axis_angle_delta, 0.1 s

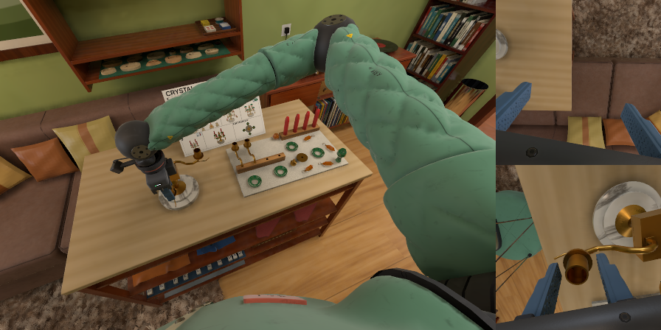R 499 137 194, 0 0 -100, 97 23 0, 44. L 538 598 556, 0 0 -100, 0 100 0, 110. Base. Head -9 50. Camera 137 -63 707, 63 -8 -78, -16 -99 -3

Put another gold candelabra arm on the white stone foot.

right position: 0.0 0.0 1.6
left position: -0.1 0.2 0.1; rotation: -0.22 -0.27 0.94 0.1
base: 0.0 0.0 0.0
